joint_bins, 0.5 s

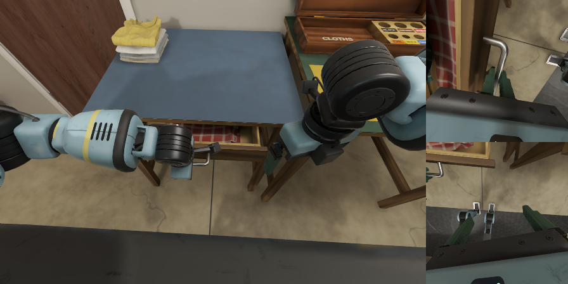R joints 115 44 -80 130 90 -97 68, 387 -161 880, -1 0 -100, 30 -95 0, 108. L joints 102 30 -98 116 50 -82 2, 450 93 716, 28 0 -96, -96 -1 -28, 12. Torso joints 343. Base. Head 3 57. Camera 204 3 1230, 54 3 -84, 5 -100 0

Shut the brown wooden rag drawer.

128 128 128 128 128 128 128 249 131 123 134 99 138 138 104 0 128 128 128 128 128 128
